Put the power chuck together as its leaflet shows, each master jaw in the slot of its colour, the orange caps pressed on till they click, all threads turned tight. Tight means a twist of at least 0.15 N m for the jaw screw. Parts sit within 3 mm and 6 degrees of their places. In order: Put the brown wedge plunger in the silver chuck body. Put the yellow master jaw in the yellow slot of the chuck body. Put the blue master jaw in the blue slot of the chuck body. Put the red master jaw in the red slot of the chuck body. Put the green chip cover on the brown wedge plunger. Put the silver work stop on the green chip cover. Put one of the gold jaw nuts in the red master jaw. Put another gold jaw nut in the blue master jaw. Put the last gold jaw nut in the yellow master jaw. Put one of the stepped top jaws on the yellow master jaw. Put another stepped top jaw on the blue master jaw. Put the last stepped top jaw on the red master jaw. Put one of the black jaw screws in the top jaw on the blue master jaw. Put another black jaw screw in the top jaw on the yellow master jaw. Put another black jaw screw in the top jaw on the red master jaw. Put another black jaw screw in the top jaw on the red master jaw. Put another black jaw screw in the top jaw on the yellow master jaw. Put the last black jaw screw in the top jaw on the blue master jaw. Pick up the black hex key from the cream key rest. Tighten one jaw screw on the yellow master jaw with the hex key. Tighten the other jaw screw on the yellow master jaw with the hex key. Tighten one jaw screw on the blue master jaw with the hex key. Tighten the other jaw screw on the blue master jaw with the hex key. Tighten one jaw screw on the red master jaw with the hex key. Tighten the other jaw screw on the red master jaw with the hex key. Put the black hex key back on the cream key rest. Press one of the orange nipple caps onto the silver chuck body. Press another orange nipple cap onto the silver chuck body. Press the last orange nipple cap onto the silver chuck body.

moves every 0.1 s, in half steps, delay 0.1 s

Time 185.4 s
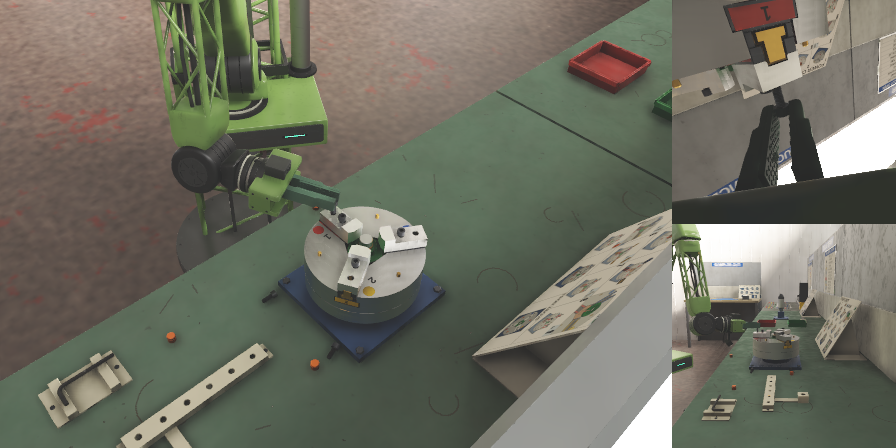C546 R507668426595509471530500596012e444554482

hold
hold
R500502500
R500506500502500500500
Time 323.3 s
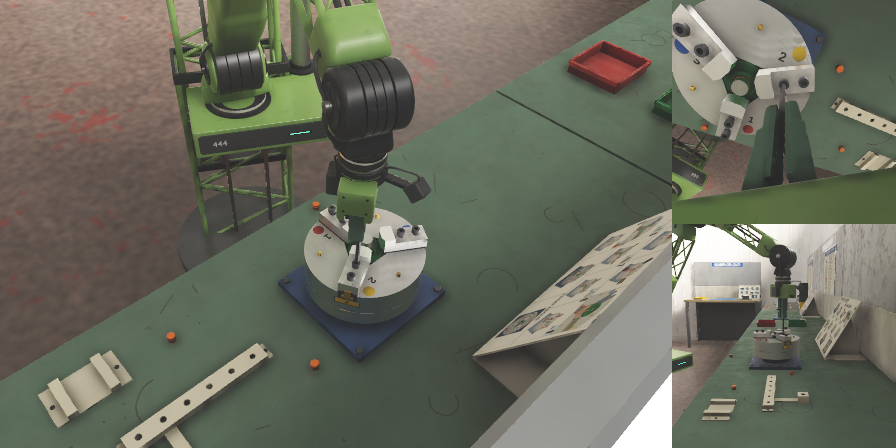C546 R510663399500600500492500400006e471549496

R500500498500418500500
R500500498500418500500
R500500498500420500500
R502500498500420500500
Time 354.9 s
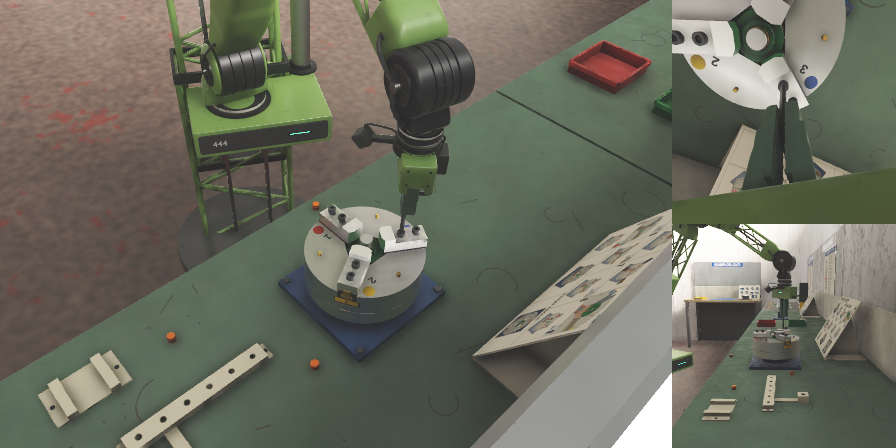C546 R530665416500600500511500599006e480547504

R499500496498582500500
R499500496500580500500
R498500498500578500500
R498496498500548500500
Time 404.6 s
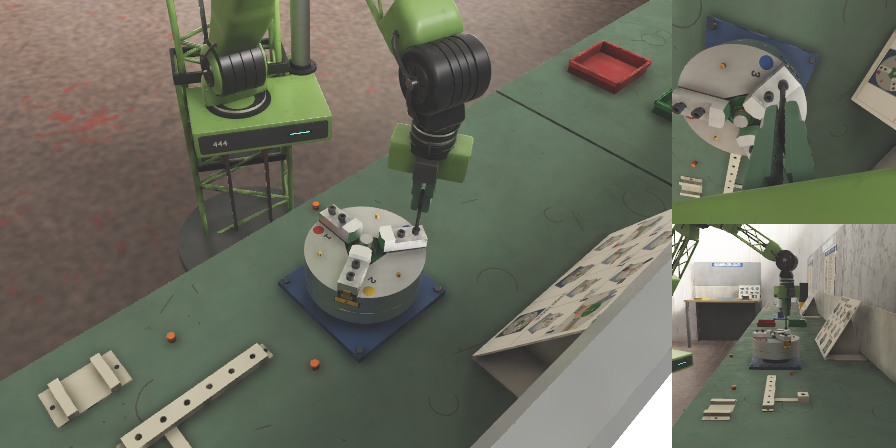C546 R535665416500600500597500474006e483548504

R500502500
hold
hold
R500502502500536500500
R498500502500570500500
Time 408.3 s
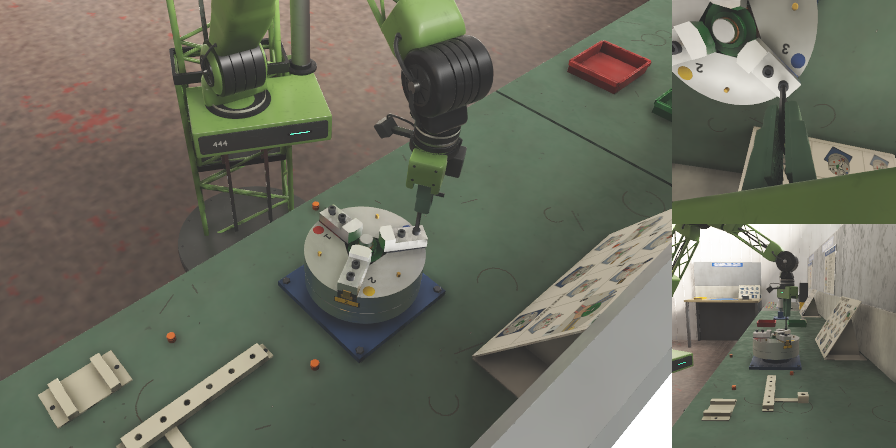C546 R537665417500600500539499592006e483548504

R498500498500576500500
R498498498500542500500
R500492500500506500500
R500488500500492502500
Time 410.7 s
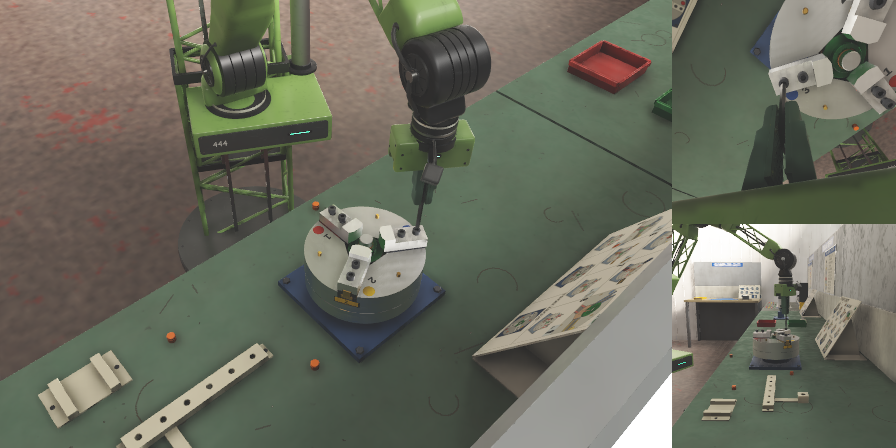C546 R536663418500600500403500477006e482547506

R498500500500418500500
R498500498500420502500
R498500498500420500500
R498500498500418500500
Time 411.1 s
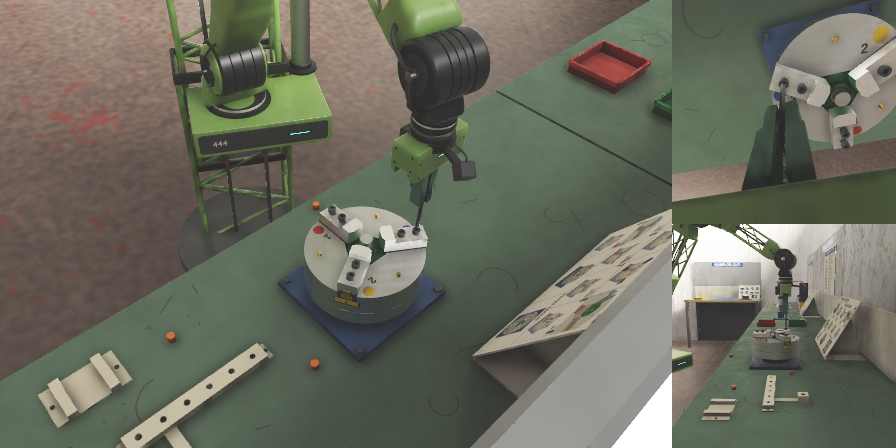C546 R535663418500600500433500426006e482547506

R496500497500418500500
R498500498500418500500
R500500498500420500500
R500500498500420500500
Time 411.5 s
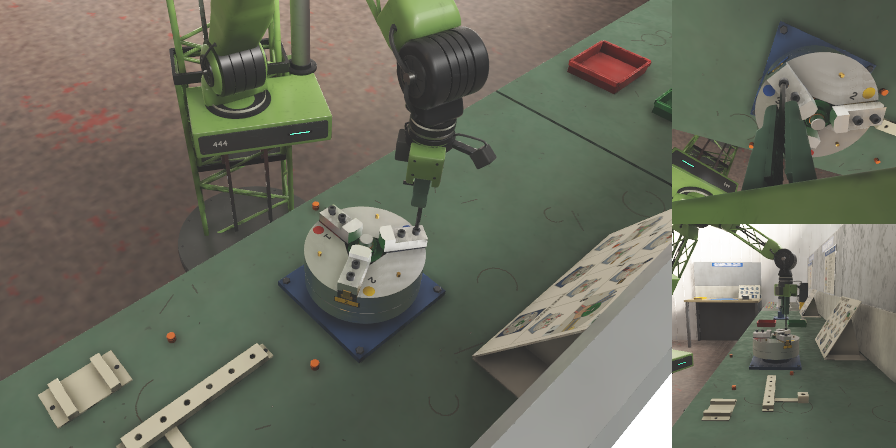C546 R535663418500600500488500401006e482547506

R501500496500418500500
R501500496500418500500
R500500498500418500500
R500500498500418500500
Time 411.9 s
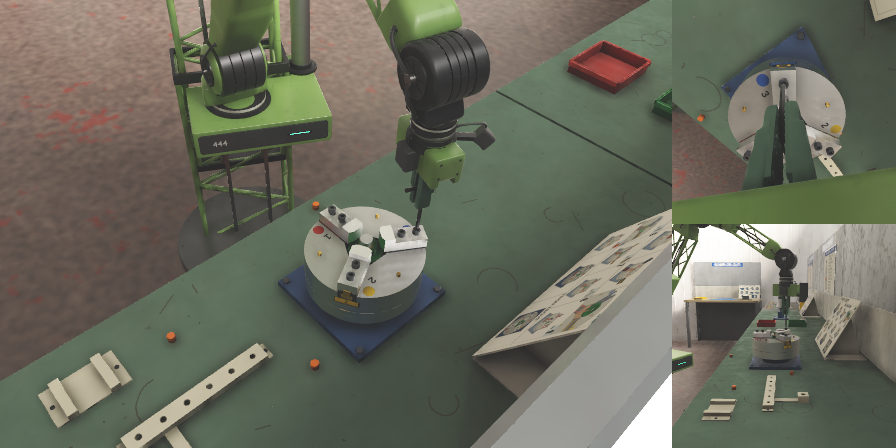C546 R535663417500600500547500412006e482547505

R503500496500420500500
R503500496500420500500
R502500498500418500500
R502502500498436500500
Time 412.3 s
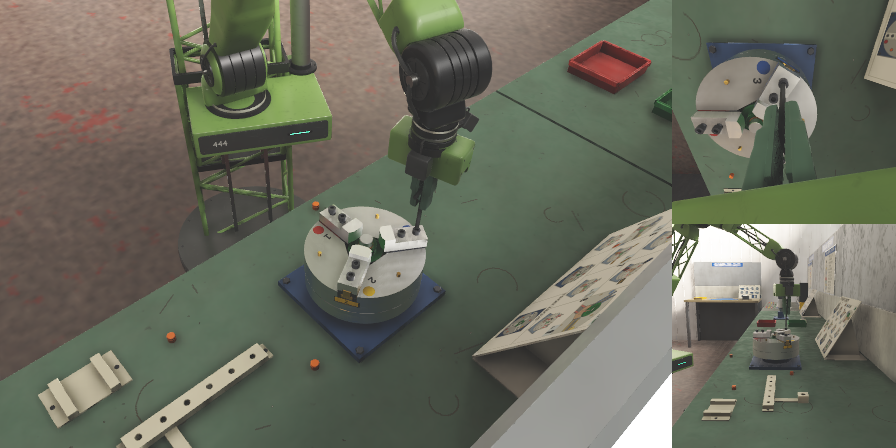C546 R535663416500600500589501454006e482547505

R502508500498470500500
R500512500500492500500
R500514500
R500510500
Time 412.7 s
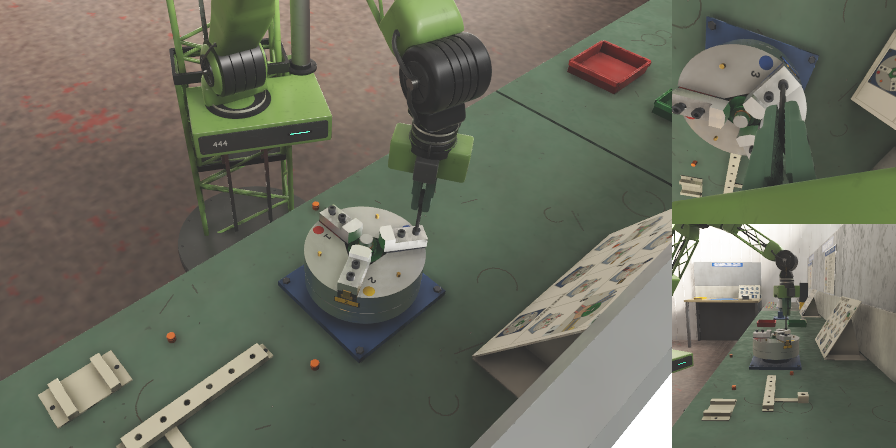C546 R535665416500600500597500474006e483548504

hold
hold
R498502502500536500500
R498500502500570500500
R498500502500584500500
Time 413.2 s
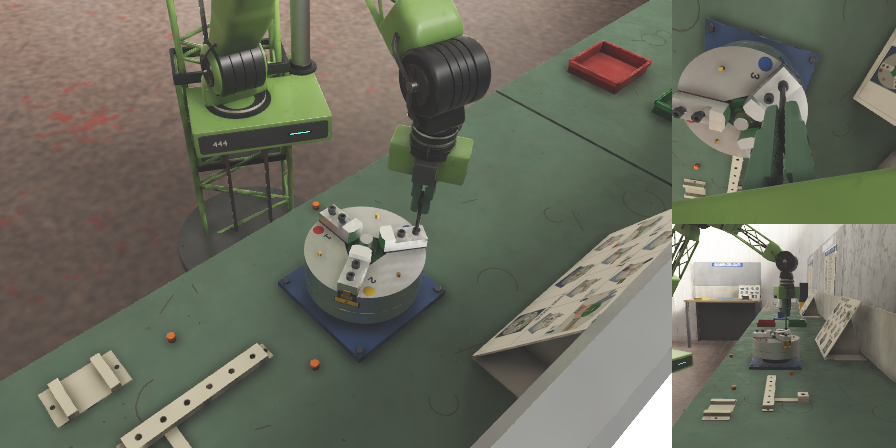C546 R535665416500600500594500465006e483548504

R498500502502584500500
R497500504500584500500
R497500504500584500500
R497500504500584500500
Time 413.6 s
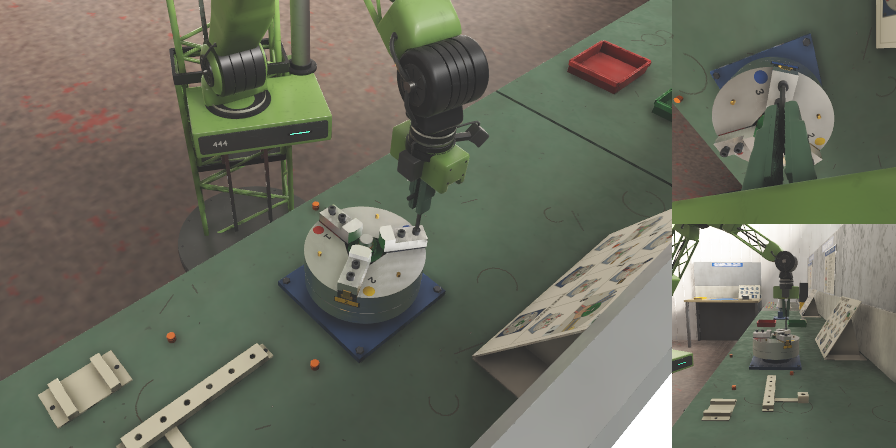C546 R535665417500600500555500417006e482548504

R500500502502584500500
R499500504502582500500
R499500504500582500500
R499500504500584500500
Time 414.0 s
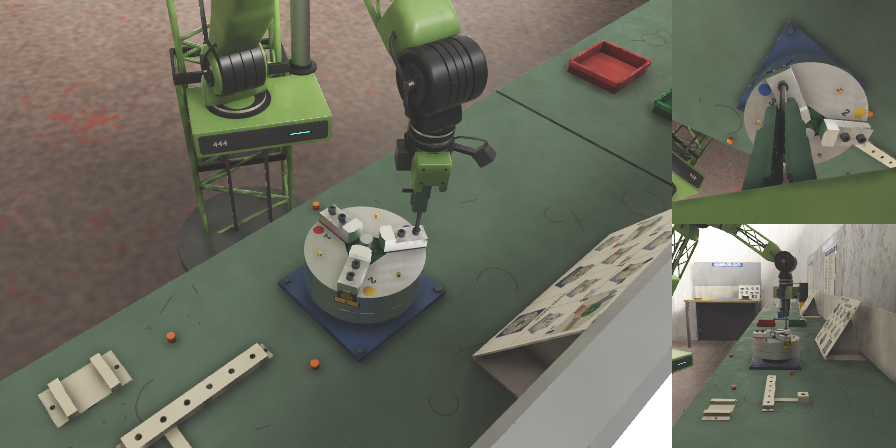C546 R535666417500600500497500400006e482547505

R502500502502584500500
R502500502502584500500
R502500502500584500500
R502500502500584500500
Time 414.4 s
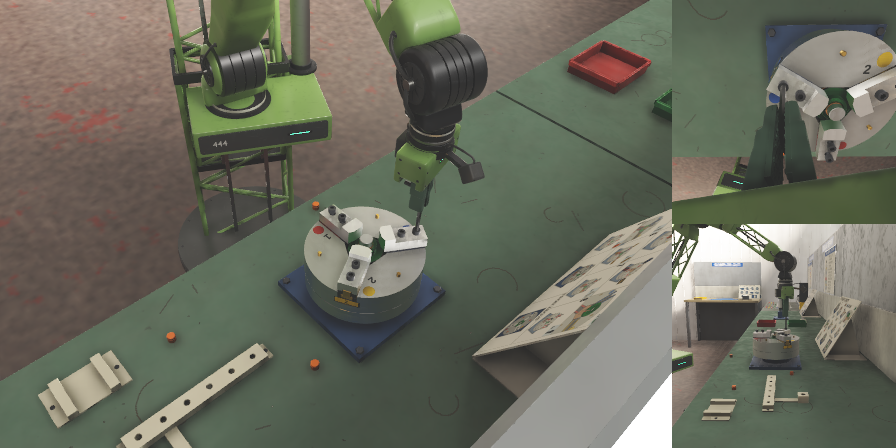C546 R535666418500600500439500421006e482547505

R502500500500582500500
R502500500500580500500
R502500500500580500500
R502500500500580500500
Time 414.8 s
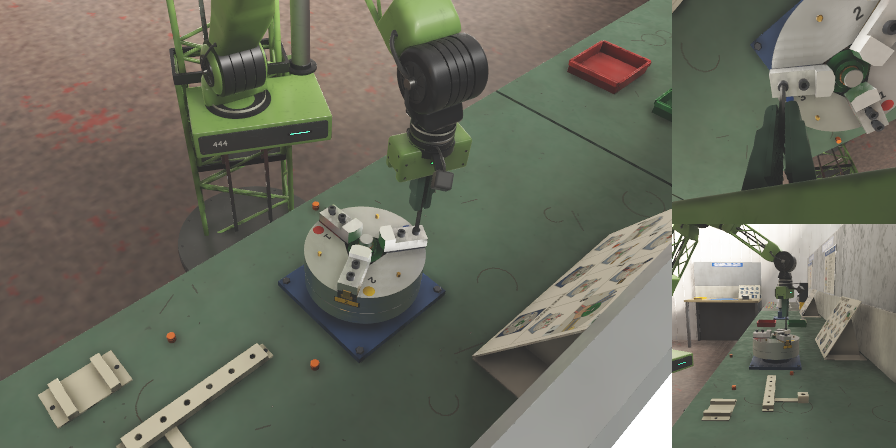C546 R535666418500600500404500471006e482547505

R502500498500582500500
R502500498500582500500
R502500498500584500500
R502500498500584500500
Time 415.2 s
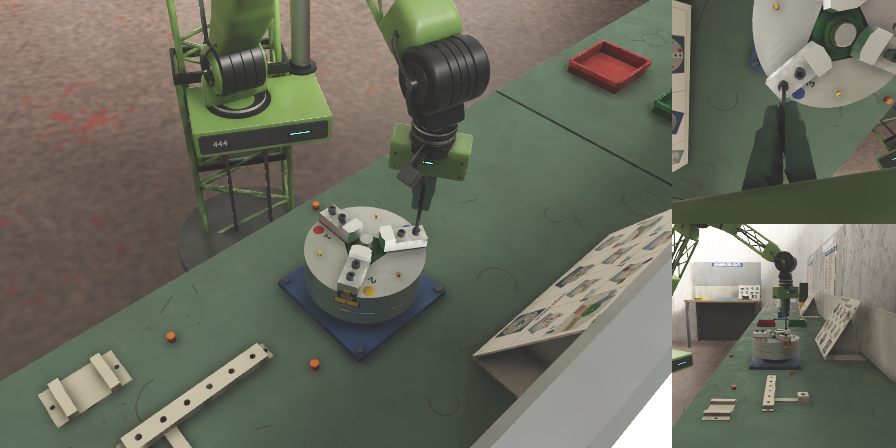C546 R536666418500600500405500530006e483547505

R503500496500584502500
R503500496500584502500
R501500496498584500500
R501500496498584500500
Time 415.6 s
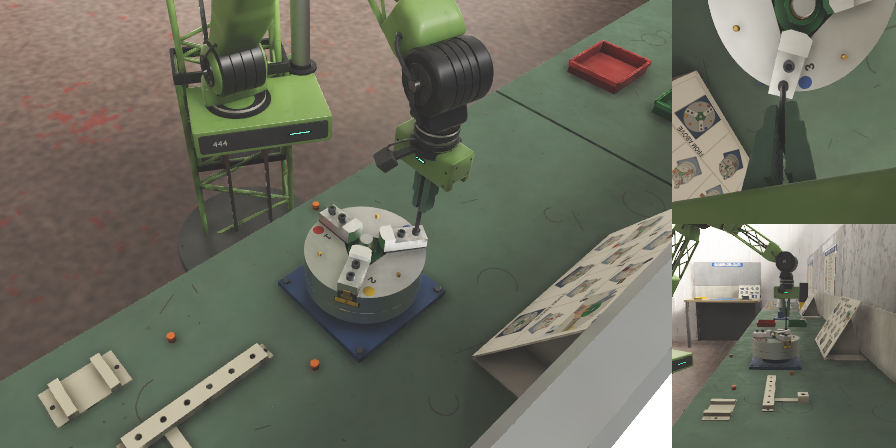C546 R537666418500600501441499581006e483548504

R501500496498584500500
R501500496500584500500
R498500498498576500500
R498500498500562500500
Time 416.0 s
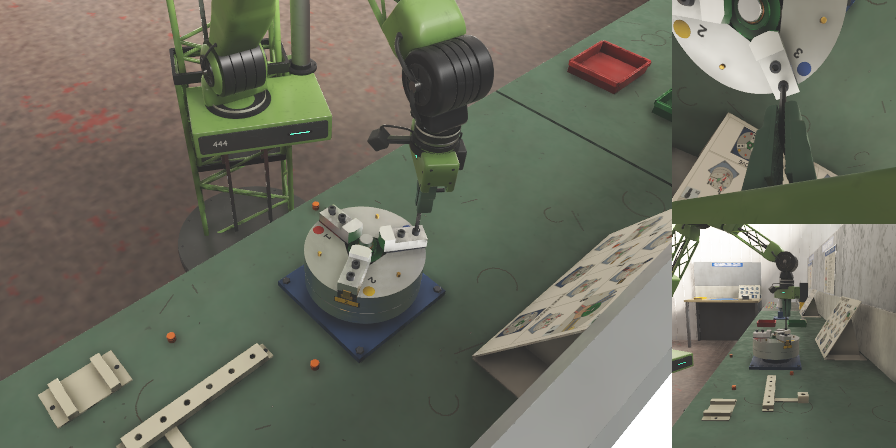C546 R537666417500600500499500600006e483548504

R498500498500552502500
R498500498500548502500
R498500498498546500500
R498500498500546500500
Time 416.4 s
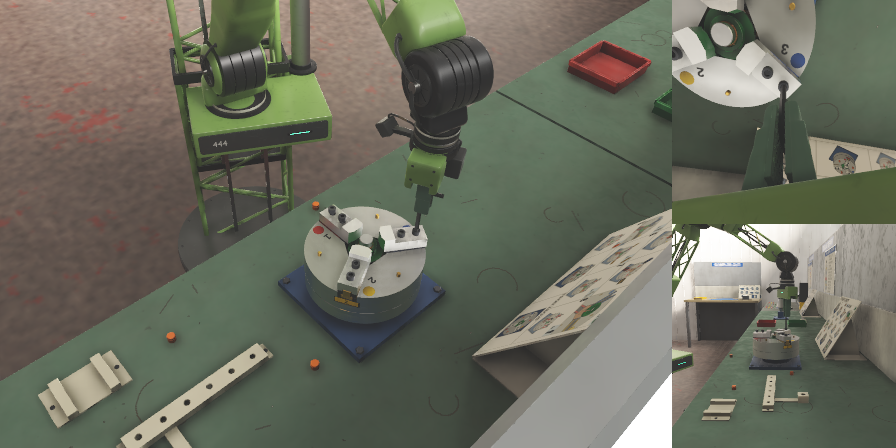C546 R536666417500600500540500592006e483548504

R498500498500548500500
R498502498500548502500
R498502500500540500500
hold
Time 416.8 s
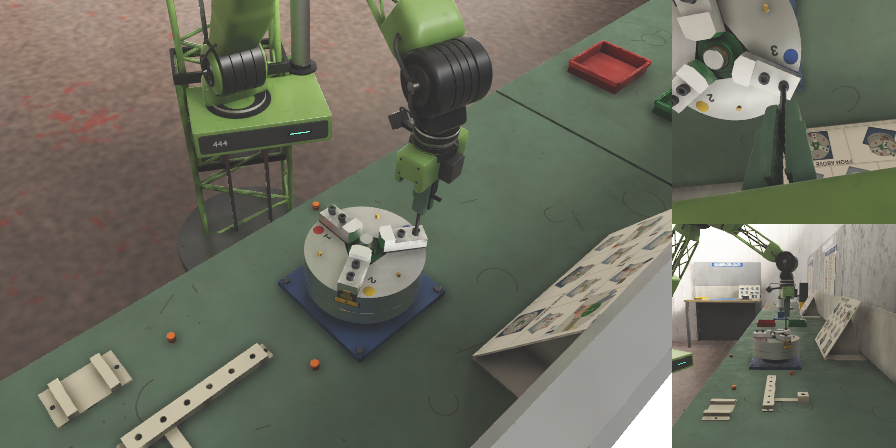C546 R536666417500600500569500573006e483548504

R500502500500506500500
hold
hold
R500498500500494500500
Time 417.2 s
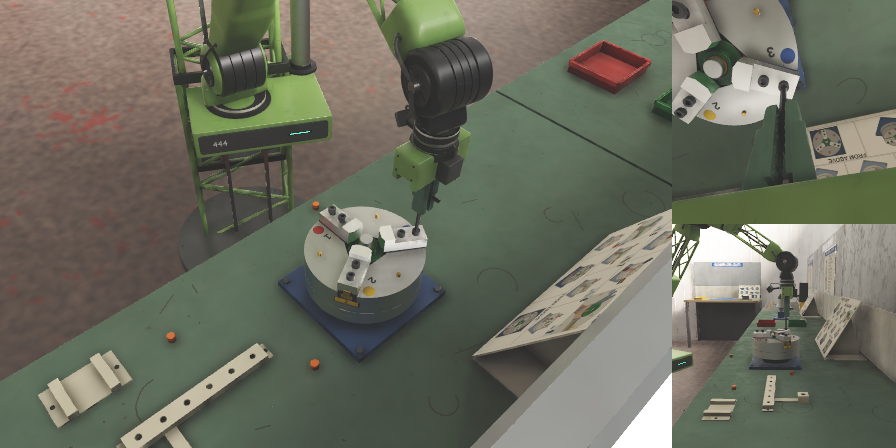C546 R536666416500600500575500566006e483548504

R500494500500486500500
R500488500
R500482500500490500500
R500488500500466500500
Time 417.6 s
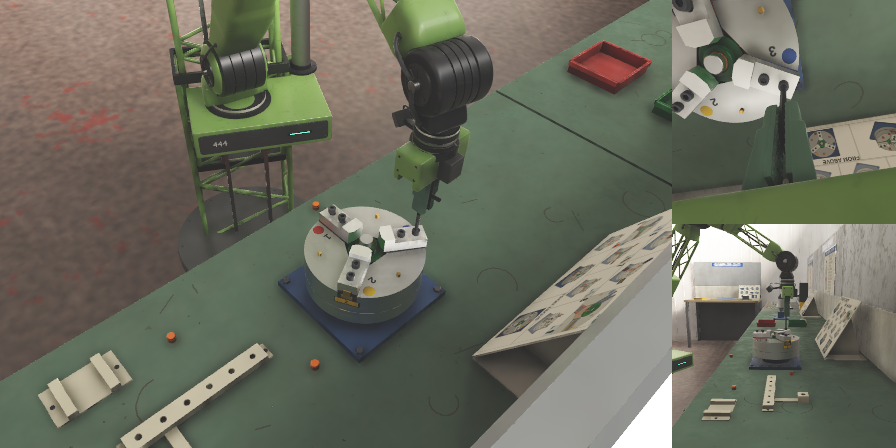C546 R536665417500600500571500571006e483548504

R502498500500436500500
R502502502500422500500
R501500504500418500500
R501498504500418500500
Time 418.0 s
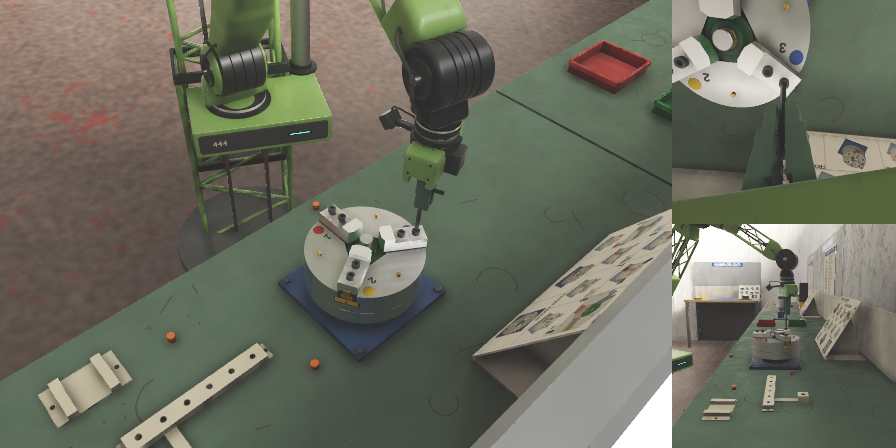C546 R536663417500600500538500592006e483548505

R502500502500420500500
R500502502500428500500
R500508502500456500500
R500512500
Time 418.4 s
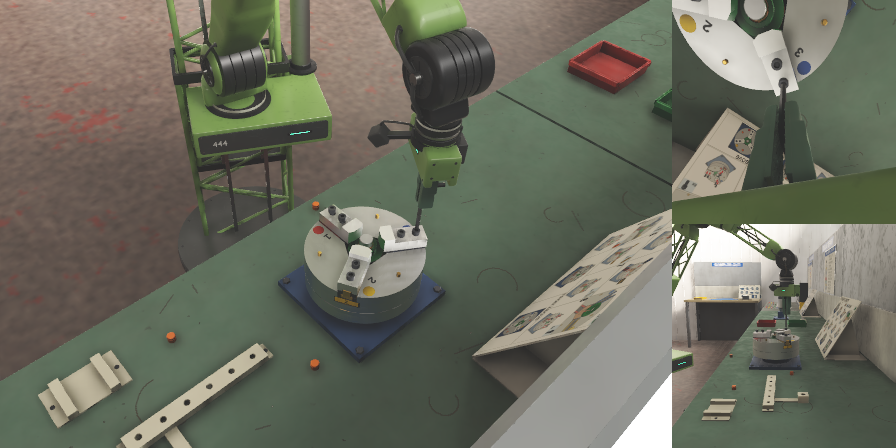C546 R537663417500600500481500598006e483547505

R500512500500498500500
R500510500
hold
hold
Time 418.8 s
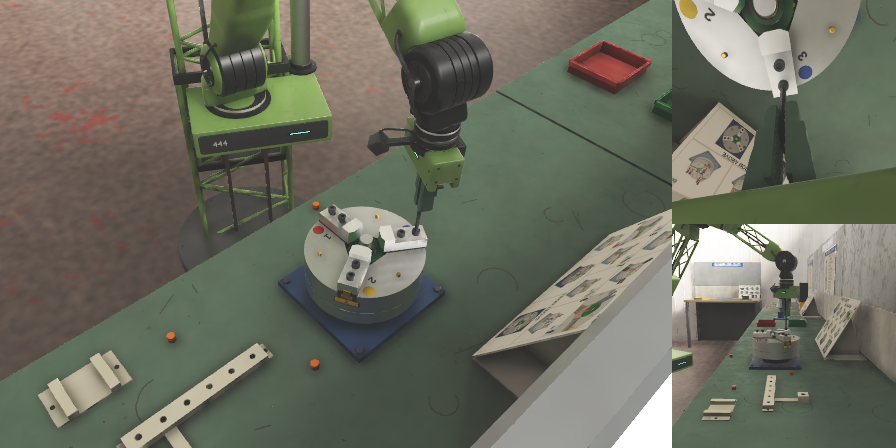C546 R537665417500600499474501597006e483548505

hold
R500502500500504500500
R500502498500520500500
R500502498500536500500
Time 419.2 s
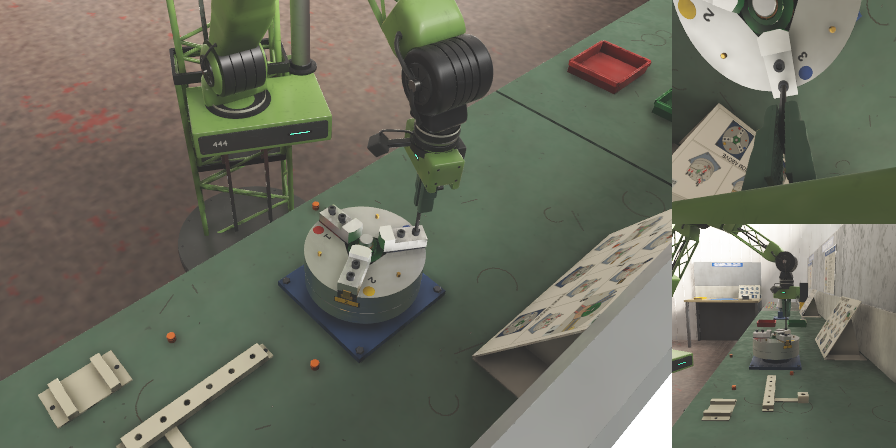C546 R537666417500600500475500597006e483548505

R500500498500530500500
hold
hold
R500500500500492500500
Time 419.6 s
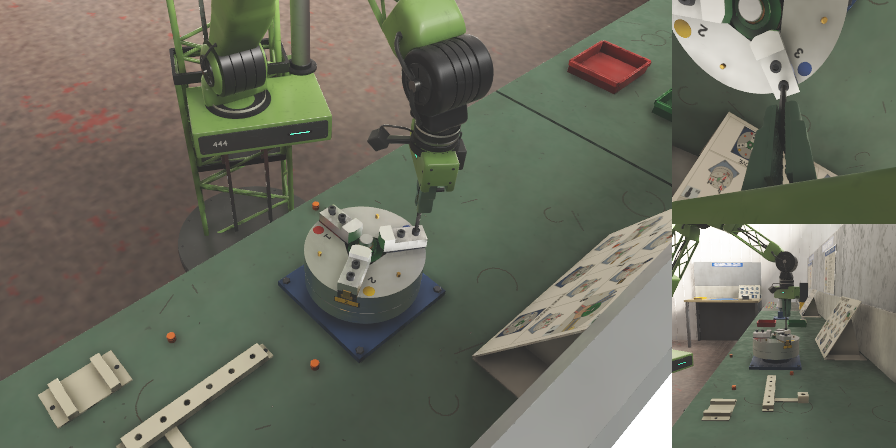C546 R537666417500600499491501600006e483548504

R500498500500482500500
R500490500500486500500
R500482500500492500500
R500480500500482500500
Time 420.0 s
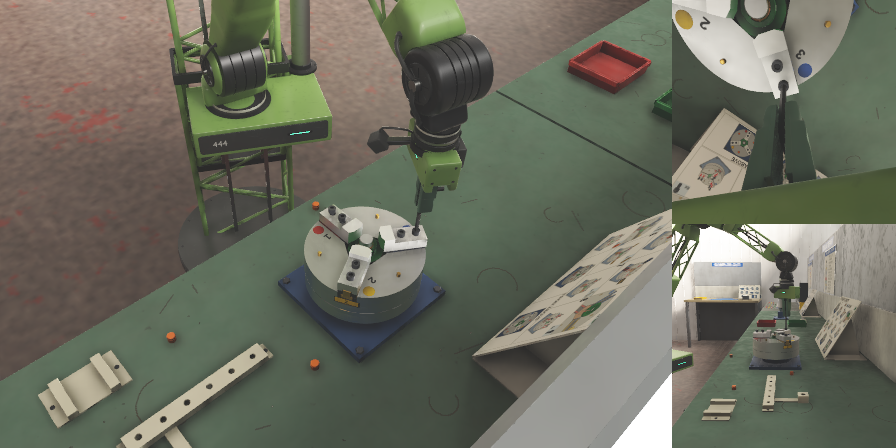C546 R537665417500600500483500599006e483548505

R498482502500464500500
R496482501500442500500
R492482503500426500500
R486490502500420500500
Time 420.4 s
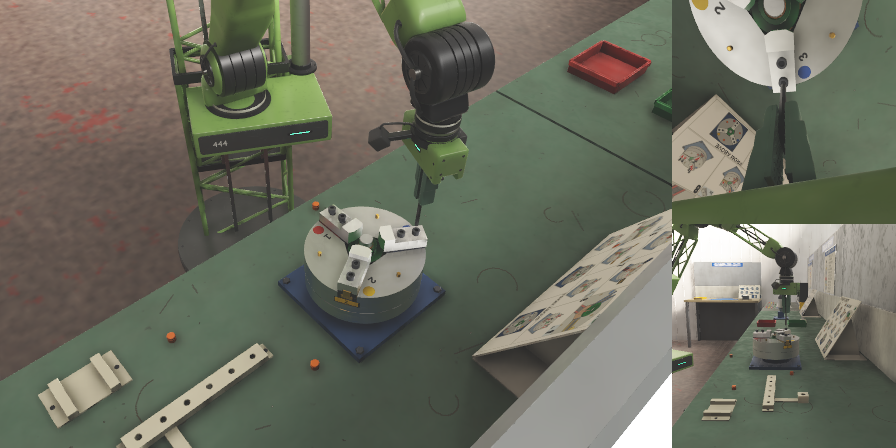C546 R536661418500600500458500591006e482547506

R481496503500420500500
R477496505500420500500
R477498505500420500500
R477498503500420500500
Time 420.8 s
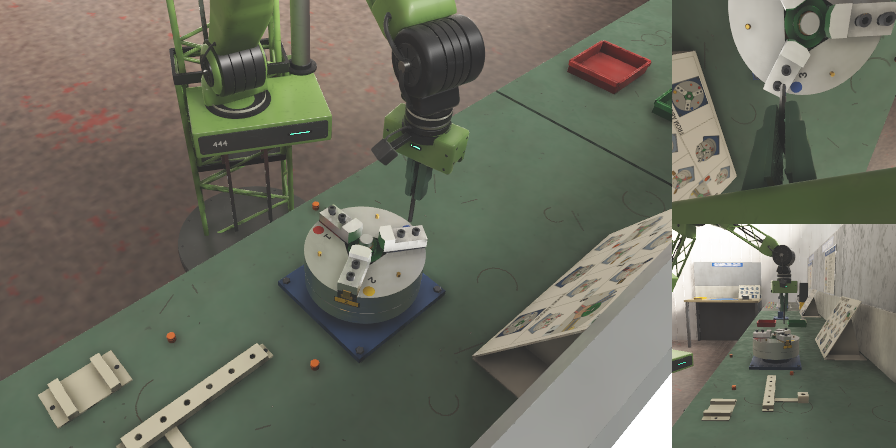C546 R532659418500600500414500552006e480545508

R477500503500420500500
R477500503500418502500
R477498505500418502500
R479498505500420500500
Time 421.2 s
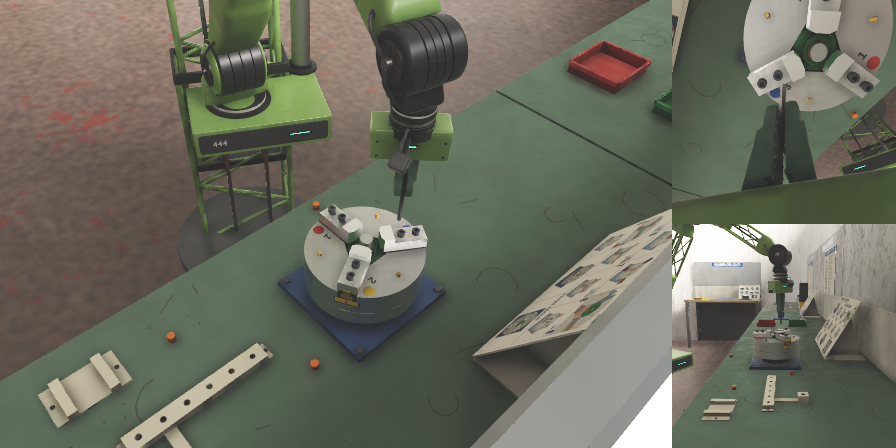C546 R527659419500600500400500494006e477544509

R477498505500420500500
R477498503500420500500
R477498503500420500500
R477498503500420500500
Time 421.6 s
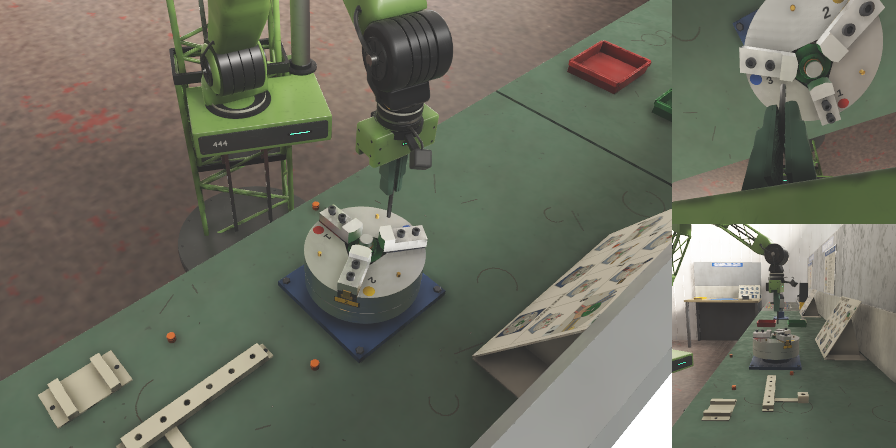C546 R523659420500600500421500439006e474543511

R477498503500418502500
R477500503500418502500
R477498505500420500500
R477498505500420500500
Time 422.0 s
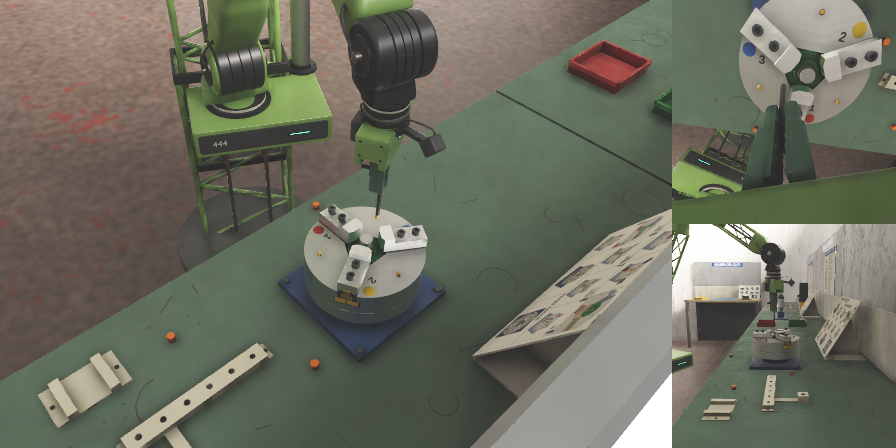C546 R518659420500600500470500405006e472541512

R477498503500420500500
R477498503500420500500
R477498503500420500500
R477498503500418502500
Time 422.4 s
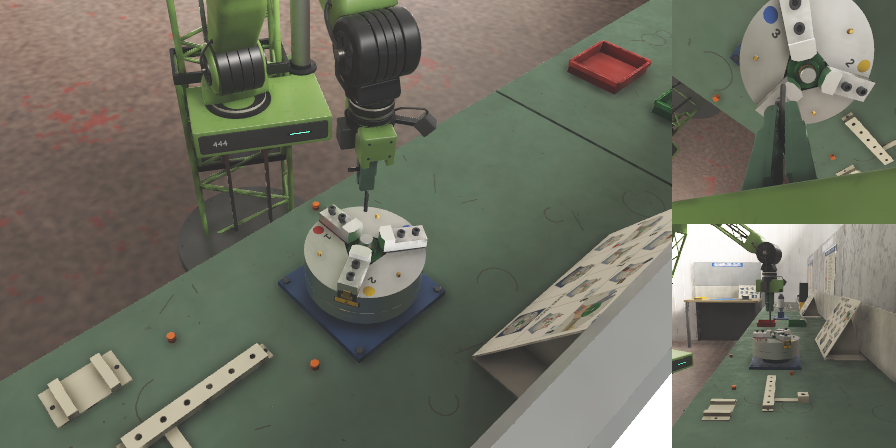C546 R513658421500600500529500404006e469540513

R477500503500418502500
R477498505500420500500
R477498503500422500500
R481498503500436500500
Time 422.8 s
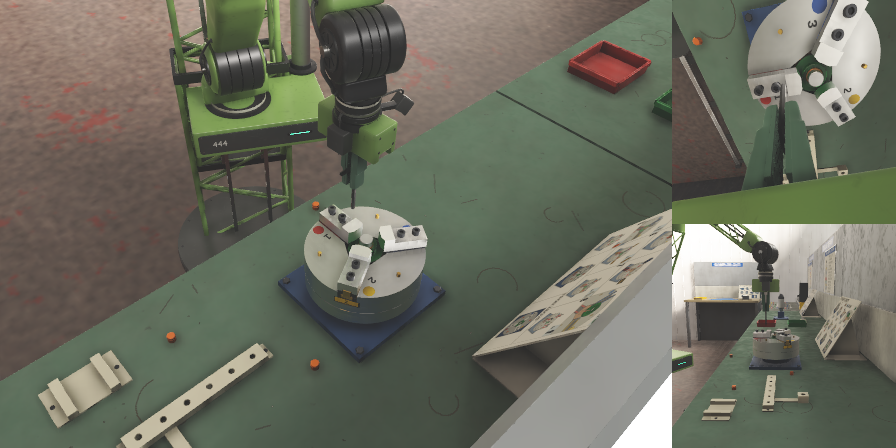C546 R508658422500600500578500438006e467539515

R488500502500456500500
R494500501500476500500
R498500500500490500500
hold
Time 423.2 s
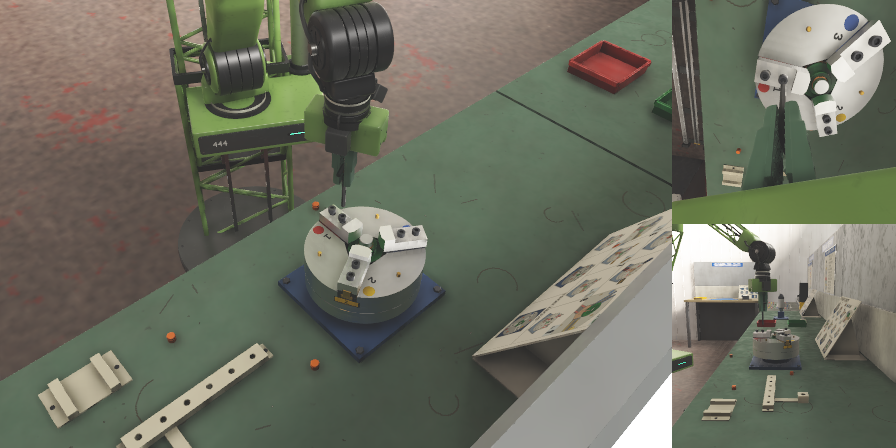C546 R505658422500600500595500468006e465539515

hold
R500500500500500500500
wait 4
R500510500500484500500
R500520500500468500500
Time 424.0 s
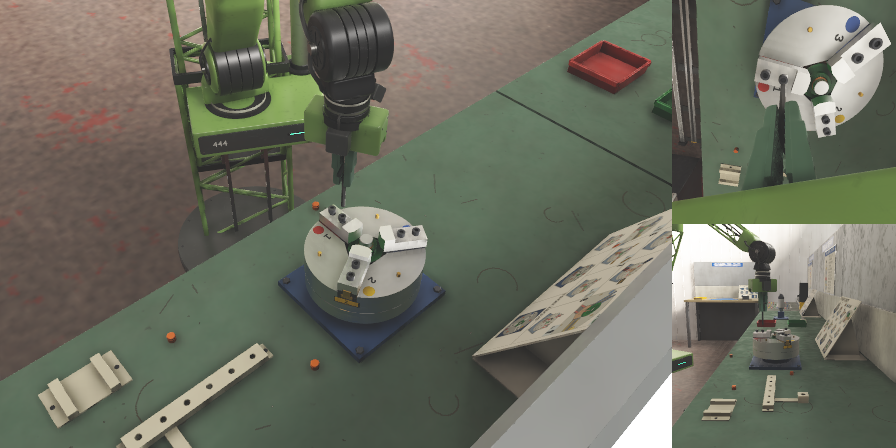C546 R505658422500600500595500470006e465539516

R500524498500462500500
R500520498500466500500
R500514500500478500500
R500512500
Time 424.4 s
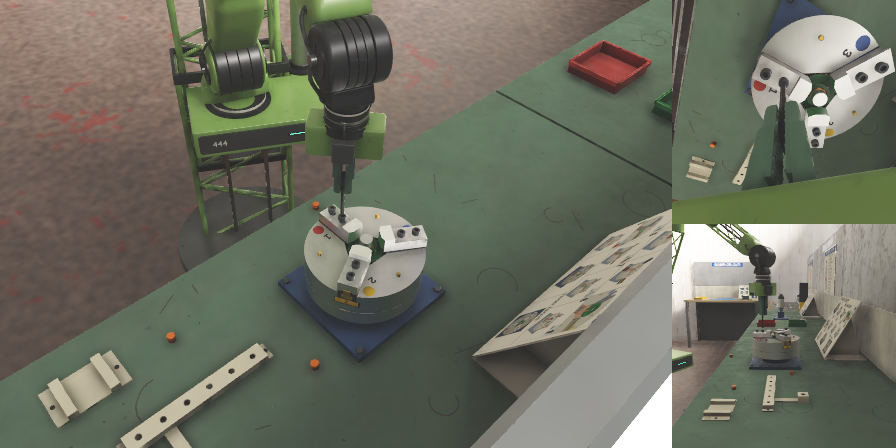C546 R505662422500600500600500494006e466540514

R500510500
R500512500
hold
hold
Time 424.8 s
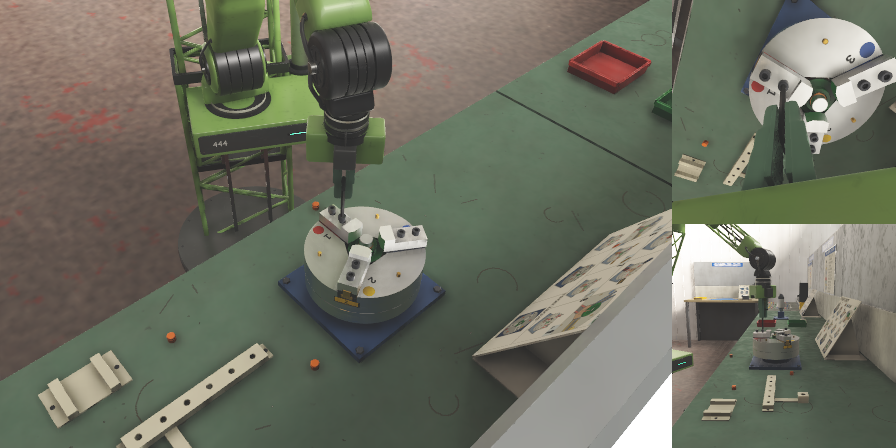C546 R505665422500600500600500498006e466540512

R500500500502534500500
R498500502502568500500
R498500502500580500500
R498500502500580500500
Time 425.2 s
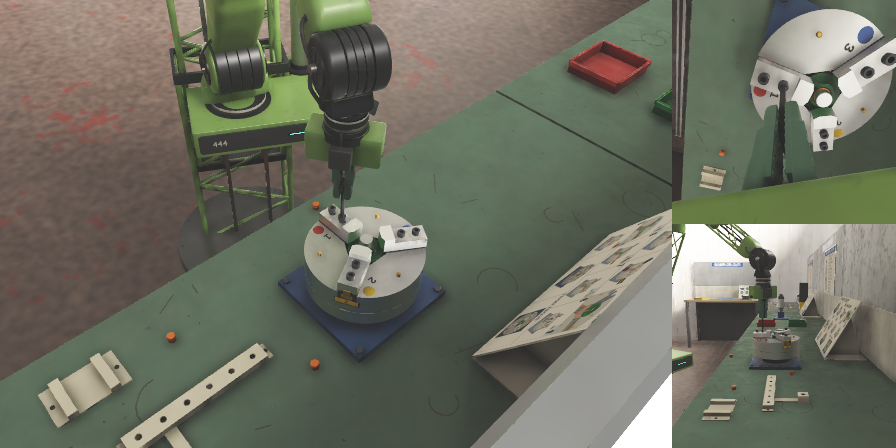C546 R505665422500600500596500474006e466540512

R498500502500582500500
R498500502500582500500
R498500502500580500500
R500500502502580500500
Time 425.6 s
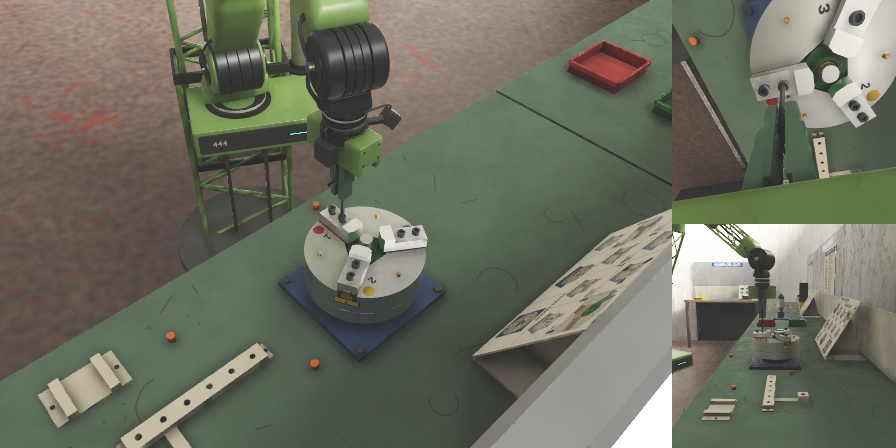C546 R505665423500600500564500423006e466540513

R499500504500582500500
R499500504500582500500
R499500504500582500500
R502500502502582500500
